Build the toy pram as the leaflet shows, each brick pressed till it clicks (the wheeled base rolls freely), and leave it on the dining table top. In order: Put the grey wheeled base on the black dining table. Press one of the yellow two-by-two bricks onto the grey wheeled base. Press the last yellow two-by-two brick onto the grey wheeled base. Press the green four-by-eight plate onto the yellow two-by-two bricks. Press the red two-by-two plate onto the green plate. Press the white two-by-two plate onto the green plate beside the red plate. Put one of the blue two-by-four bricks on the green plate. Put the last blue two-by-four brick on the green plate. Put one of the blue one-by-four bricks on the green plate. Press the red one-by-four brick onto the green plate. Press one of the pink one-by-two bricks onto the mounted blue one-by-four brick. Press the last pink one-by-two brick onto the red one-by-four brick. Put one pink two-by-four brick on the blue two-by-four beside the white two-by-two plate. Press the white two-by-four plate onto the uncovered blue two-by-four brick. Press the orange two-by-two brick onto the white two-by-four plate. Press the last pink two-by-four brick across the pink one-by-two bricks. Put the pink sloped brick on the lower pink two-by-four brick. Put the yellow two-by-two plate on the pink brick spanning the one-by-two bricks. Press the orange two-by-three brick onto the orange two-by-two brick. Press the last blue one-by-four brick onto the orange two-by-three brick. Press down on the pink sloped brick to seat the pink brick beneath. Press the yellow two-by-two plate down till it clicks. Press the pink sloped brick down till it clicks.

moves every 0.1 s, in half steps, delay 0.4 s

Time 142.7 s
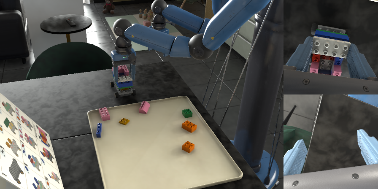C532 R518678633499600500570501428094e594640614 L479677561500600500404500473063e553626533

L507532498
L508538494
L510540495
L508538496
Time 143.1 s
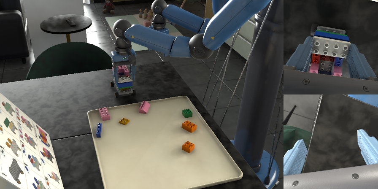C532 R518678633499600500570501428094e593640614 L478677561500600500404499474063e553626533

L505526497
L503514499
L502510501
hold
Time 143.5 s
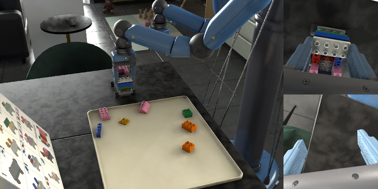C532 R518678633498600500570501428094e594640614 L478677561499600500404499474063e553626533

hold
hold
hold
hold
